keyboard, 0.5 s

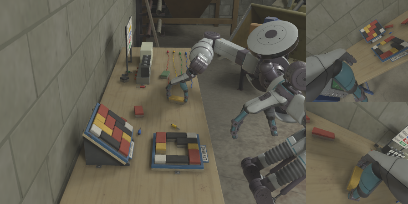R 150 879 1910, 0 100 0, -87 0 49, 93, tips 22 2 154, 30 115 155, 6 116 155. L 362 624 1063, 0 100 0, 100 0 1, 119, tips 21 14 152, 30 -130 154, 6 -130 154. Base. Camera 914, 0 43 90, 100 0 0

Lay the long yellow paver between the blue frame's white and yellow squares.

R> a6 r58 s39 q1 x15 middle 0 -1 -1
